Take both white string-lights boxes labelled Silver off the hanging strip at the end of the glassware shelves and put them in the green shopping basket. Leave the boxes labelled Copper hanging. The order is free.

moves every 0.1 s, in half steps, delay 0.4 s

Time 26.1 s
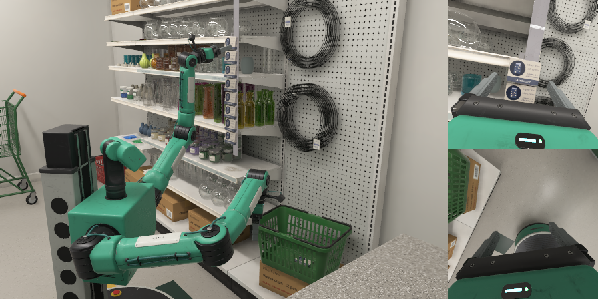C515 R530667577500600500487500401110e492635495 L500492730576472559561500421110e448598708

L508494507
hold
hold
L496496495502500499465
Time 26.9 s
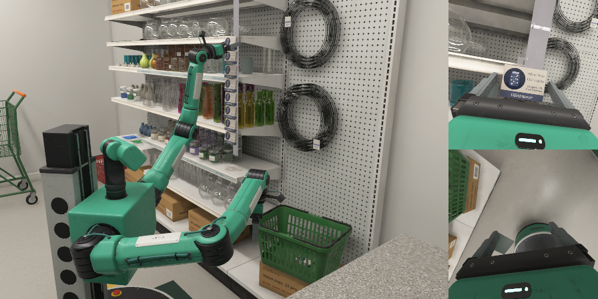C515 R530667577500600500487500401110e492635495 L509489736576472559561500421110e449596706

L496492498
L495488496
L492488493500500500490
L492490493
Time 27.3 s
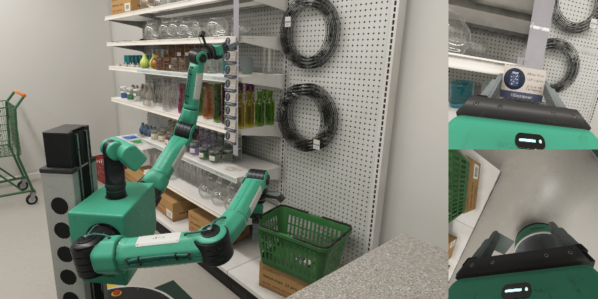C515 R530667577500600500487500401110e492635495 L509489736576471559561500421082e449596706

L490492493
L485492491
L475492481
L464492472
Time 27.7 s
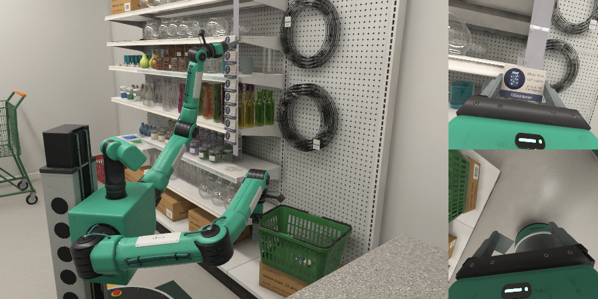C515 R530667577500600500487500401110e492635495 L508487735576471559561500421082e449594705

L454494467
L454498467
L470500478
hold
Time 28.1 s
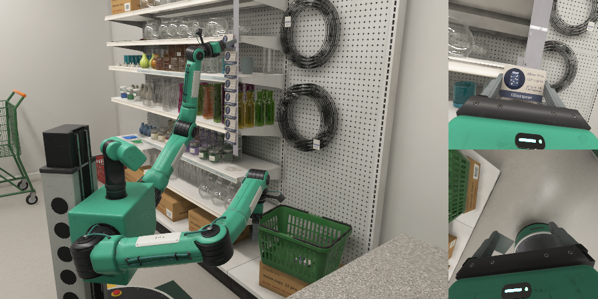C515 R530667577500600500487500401110e492635495 L503486731576471559561500421082e448593705

hold
hold
hold
hold
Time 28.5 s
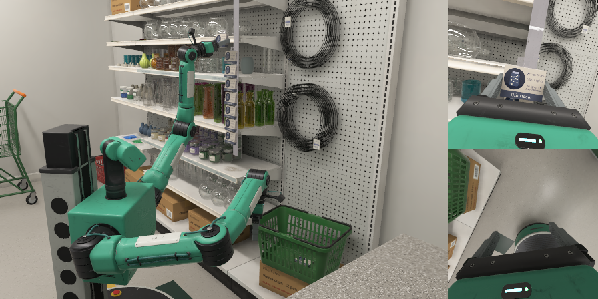C515 R530667577500600500487500401110e492635495 L497486727576471559562500421082e447594706

hold
L496498495
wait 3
L500520487
L504544476
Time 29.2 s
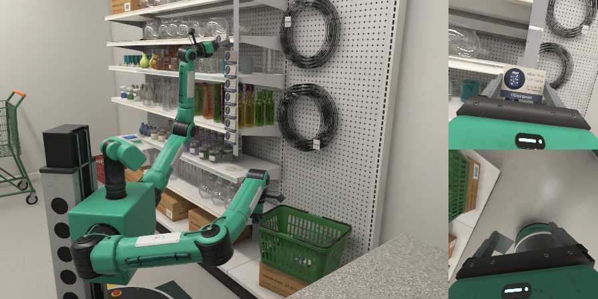C515 R530667577500600500487500401110e492635495 L497486727576471559561500421082e447594706

L508566468500500503500e500552536
L511584459499502506500e498558540
L513592455499502506500e501562537
L516596455496502505500e498560534
L515596458496500505500e496556531
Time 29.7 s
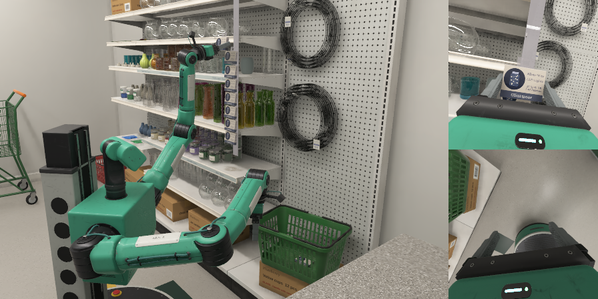C515 R530667577500600500487500401110e492635495 L499494724576472559562500421082e448601711

L515598461496500505500e494554528
L516600465495502506500
L517600467493502508500
L518598468492502509500
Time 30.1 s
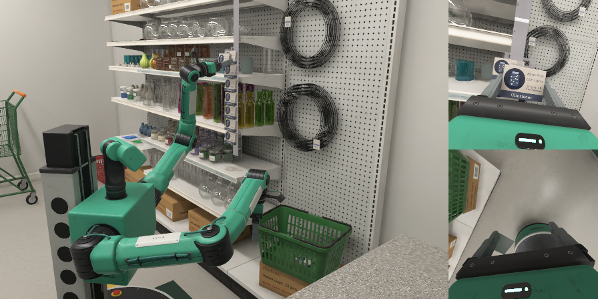C515 R530667577500600500487500401110e492635495 L502515714577475559561501421082e447614719

L520600470490502507500
L519602475489502509500e482542519
L520604480487502510500e481536515
L522604483486500511500e487536513
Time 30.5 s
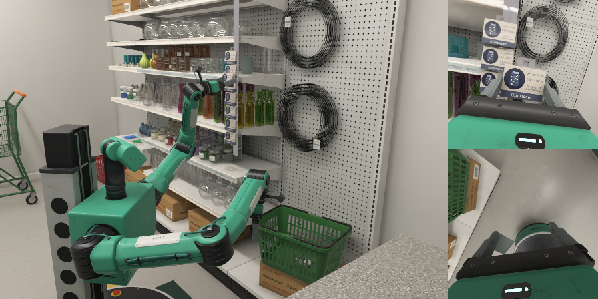C515 R530667577500600500487500401110e492635495 L506538707578480559561501420082e445626724

L526604485483500511500e489534511
L527606489481500512500e485528509
L528604494480498513500
L532604496478496514500
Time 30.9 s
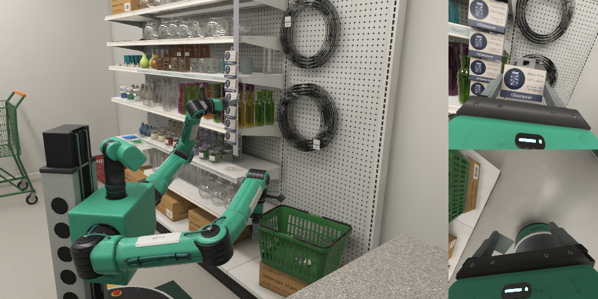C515 R530667577500600500487500401110e492635495 L511561702580490560560497420082e441635727

L534602499475496514500
L537602502474496515500
L539602505475494517500
L542598505475492517500
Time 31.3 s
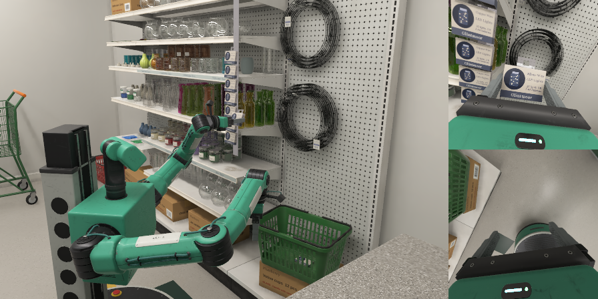C515 R530667577500600500487500401110e492635495 L518585700579507561562491422082e439640729

L545598506472490516500
L548598506471488518500
L548596506472488519500e518496494
L549594505475488520500
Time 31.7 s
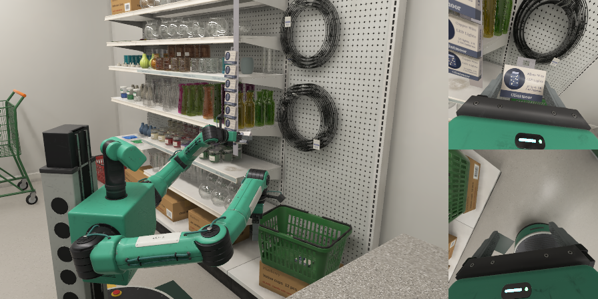C515 R530667577500600500487500401110e492635495 L527609701574527562567484427082e439644729

L551590504473486518500
L552592503472484519500
L553588500475484520500
L554588498475484520500
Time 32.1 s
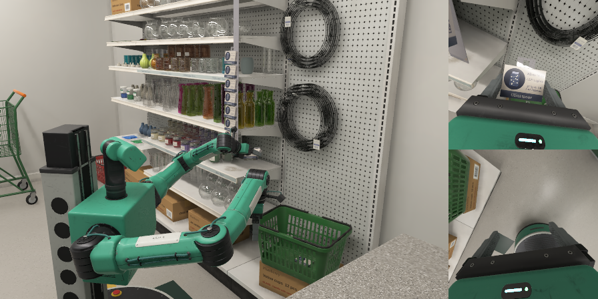C515 R530667577500600500487500401110e492635495 L538631703563550560576479438082e444644728

L554588498475484520500
L556588497476484521500
L556584494477484520500e563500464
L557582492477482520500e568504458
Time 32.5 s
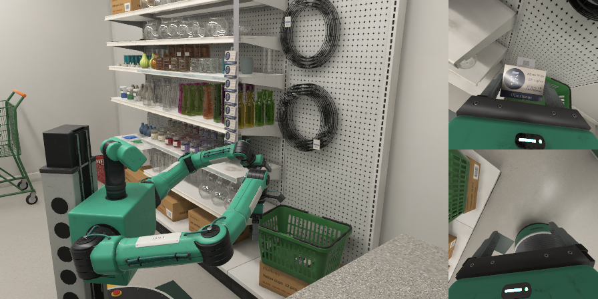C515 R530667577500600500487500401110e492635495 L550652704546570554586480453082e454644724

L558580490477482520500e569508452
L557582489477484520500
L554574488481484517500
L545560490485486514500
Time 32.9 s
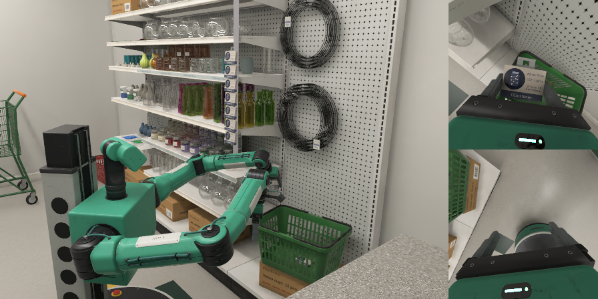C515 R530667577500600500487500401110e492634495 L563673703527586544594487468082e468644716

L533540490490490510500
L515518493494496505500
hold
hold
